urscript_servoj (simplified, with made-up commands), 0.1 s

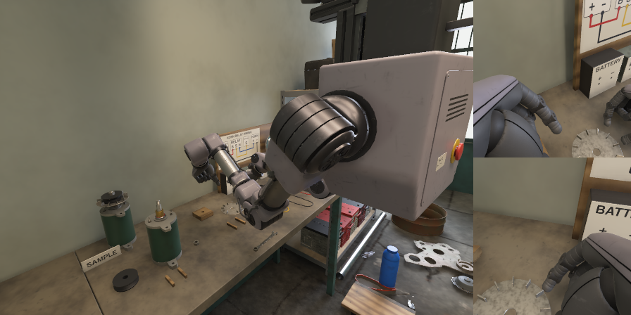R joints 33 -11 68 14 -66 12, 656 -80 53, -8 49 -87, 100 1 -9, 17, tips 15 24 124, 22 69 126, 5 44 74, -11 40 66, -27 38 60. L joints 35 -15 90 9 -91 15, 619 71 182, -12 -47 -88, -99 6 10, 18, tips 15 -23 124, 22 -69 126, 5 -44 74, -11 -40 66, -27 -38 60. Torso joints 479. Base. Camera -177 527 556, 77 -56 -29, -60 -80 -6
right: servoj([0.5782, -0.1866, 1.1897, 0.2464, -1.1589, 0.2089])
right: rq_move(209)
right: set_thumb([0.015, 0.024, 0.124])
right: set_index([0.022, 0.069, 0.126])
right: set_middle([0.005, 0.044, 0.074])
right: set_ring([-0.011, 0.040, 0.066])
right: set_little([-0.027, 0.038, 0.060])
left: servoj([0.6030, -0.2659, 1.5749, 0.1566, -1.5929, 0.2653])
left: rq_move(207)
left: set_thumb([0.015, -0.023, 0.124])
left: set_index([0.022, -0.069, 0.126])
left: set_middle([0.005, -0.044, 0.074])
left: set_ring([-0.011, -0.040, 0.066])
left: set_little([-0.027, -0.038, 0.060])
set_torso([0.479])
set_base([0.000, 0.000, 0.0000])

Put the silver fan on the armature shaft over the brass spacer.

right: servoj([0.5769, -0.1865, 1.1913, 0.2479, -1.1595, 0.2083])
right: rq_move(207)
right: set_index([0.022, 0.068, 0.126])
right: set_middle([0.005, 0.043, 0.075])
right: set_ring([-0.011, 0.040, 0.067])
left: servoj([0.7077, -0.2791, 1.3253, 0.2174, -1.4697, 0.1898])
left: set_thumb([0.015, -0.024, 0.124])
left: set_middle([0.005, -0.043, 0.074])
